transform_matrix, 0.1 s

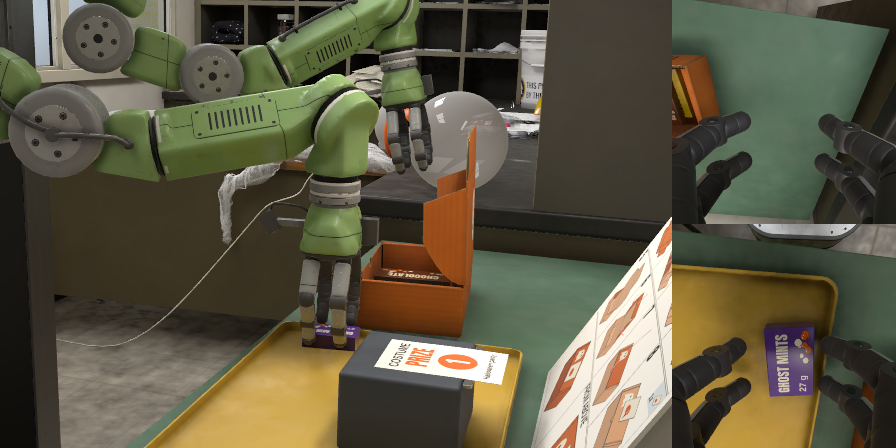R 437 -58 31, 0 0 -100, -6 100 0, 57, tips 19 -37 146, 18 36 147, -18 36 147, -18 -37 146. L 465 369 176, 21 0 -98, -2 100 0, 53, tips 18 34 147, 18 -34 147, -18 -35 146, -18 35 146. Base. Camera 669 -995 369, -23 95 -22, 97 24 3
right matrix: -0.998 -0.058 -0.004 0.437 -0.058 0.998 -0.001 -0.058 0.004 -0.001 -1.000 0.031; gripper: 0.057; thumb: 0.019 -0.037 0.146; index: 0.018 0.036 0.147; middle: -0.018 0.036 0.147; ring: -0.018 -0.037 0.146
left matrix: -0.978 -0.024 0.205 0.465 -0.023 1.000 0.004 0.369 -0.205 0.000 -0.979 0.176; gripper: 0.053; thumb: 0.018 0.034 0.147; index: 0.018 -0.034 0.147; middle: -0.018 -0.035 0.146; ring: -0.018 0.035 0.146
base: 0.000 0.000 0.000

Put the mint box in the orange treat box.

right matrix: -1.000 -0.024 0.001 0.437 -0.024 1.000 0.004 -0.062 -0.001 0.004 -1.000 0.031; index: 0.018 0.037 0.147; middle: -0.018 0.037 0.147
left matrix: -0.978 -0.024 0.205 0.465 -0.023 1.000 0.005 0.369 -0.205 0.000 -0.979 0.176; index: 0.018 -0.034 0.146
